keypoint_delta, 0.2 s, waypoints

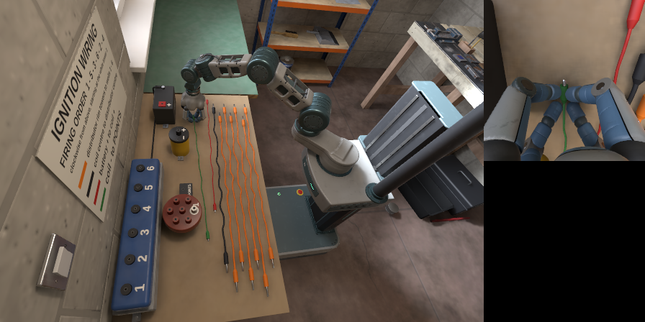R -111 879 809, -1 100 -1, 83 0 -56, 18, tips 0 -19 156, 15 0 154, 0 18 155, -18 0 155. Base. Camera 1715, 11 83 55, 99 -14 0

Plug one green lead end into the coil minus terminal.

R500504500495499503504499497t500497501i504500503m500503501r497500501 B500500500
